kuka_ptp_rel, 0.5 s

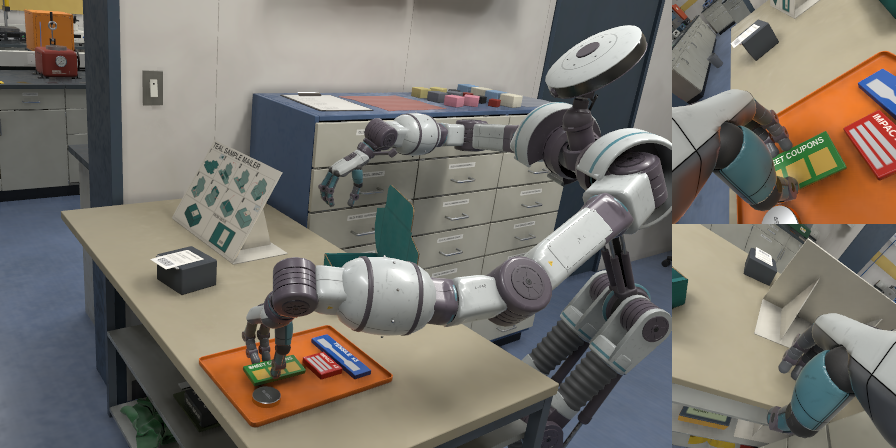R joints 49 79 -25 119 66 -56 22, 646 -409 139, 6 2 -100, 96 26 6, 50, tips 21 23 153, 30 93 155, 6 94 154. L joints 87 33 -35 44 79 -82 -65, 913 395 41, -3 2 -100, -47 88 3, 37, tips 21 -30 153, 33 -87 154, 9 -88 153. Torso joints 460. Base. Camera 1008 1533 759, -17 -93 -33, -98 15 9

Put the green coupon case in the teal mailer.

R: PTP_REL {A1 0.16, A2 0.03, A3 0.09, A4 0.01, A5 0.12, A6 -0.10, A7 -0.04}
R: GRIP(50.3)
L: PTP_REL {A1 0.82, A2 1.89, A3 -0.09, A4 10.27, A5 1.11, A6 -4.75, A7 7.23}
L: GRIP(21.7)
L: SET_thumb({thumb_x 0.7, thumb_y -2.0, thumb_z -0.5})
SET_torso({t1 -1.2})
